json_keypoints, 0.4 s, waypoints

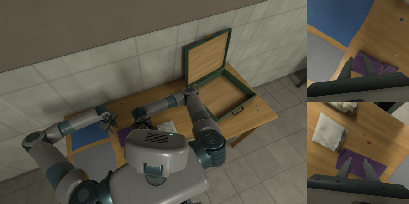R 426 -38 96, 2 0 -100, -33 94 -1, 46. L 521 149 97, 0 -2 -100, 63 -78 2, 39. Base. Camera -27 19 1168, 51 -17 -84, -37 -93 -4
{"right": {"points": [424.2, -37.4, 216.3, 437.0, -68.7, 96.6, 415.3, -6.4, 96.1]}, "left": {"points": [520.9, 151.7, 217.2, 539.9, 126.2, 97.7, 502.9, 172.1, 96.6]}, "base": [0.0, 0.0, 0.000]}

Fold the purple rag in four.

{"right": {"points": [421.6, 41.3, 203.1, 427.7, 11.5, 82.4, 421.9, 77.1, 83.9]}, "left": {"points": [543.8, 140.4, 201.4, 538.8, 113.6, 80.8, 529.5, 171.7, 82.7]}, "base": [0.1, 0.1, 0.000]}
